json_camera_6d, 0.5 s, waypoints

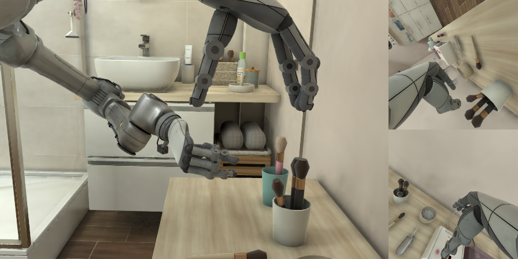R 65 -40 442, -2 97 23, 100 2 -1, 104, tips 9 -10 133, 25 112 135, 7 113 135, -11 113 131. L 73 74 745, 97 25 -8, 19 -45 87, 15, tips 15 -29 134, 17 -73 136, 7 -47 80, -11 -43 71. Camera 412, 2 -97 -23
{"right": {"position": [0.065, -0.040, 0.442], "rotation": [0.018, -0.233, 0.972, 1.000, 0.024, -0.013], "gripper": 0.104, "thumb": [0.009, -0.010, 0.133], "index": [0.025, 0.112, 0.135], "middle": [0.007, 0.113, 0.135], "ring": [-0.011, 0.113, 0.131]}, "left": {"position": [0.073, 0.074, 0.745], "rotation": [-0.182, 0.858, 0.480, 0.185, -0.449, 0.874], "gripper": 0.015, "thumb": [0.015, -0.029, 0.134], "index": [0.017, -0.073, 0.136], "middle": [0.007, -0.047, 0.080], "ring": [-0.011, -0.043, 0.071]}}

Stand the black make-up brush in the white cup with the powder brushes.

{"right": {"position": [0.065, -0.040, 0.442], "rotation": [0.018, -0.233, 0.972, 1.000, 0.022, -0.014], "gripper": 0.104, "thumb": [0.009, -0.010, 0.133], "index": [0.025, 0.112, 0.135], "middle": [0.007, 0.113, 0.135], "ring": [-0.011, 0.113, 0.131]}, "left": {"position": [0.070, 0.071, 0.744], "rotation": [-0.182, 0.859, 0.479, 0.185, -0.449, 0.874], "gripper": 0.015, "thumb": [0.014, -0.028, 0.134], "index": [0.017, -0.073, 0.136], "middle": [0.007, -0.047, 0.080], "ring": [-0.011, -0.043, 0.071]}}
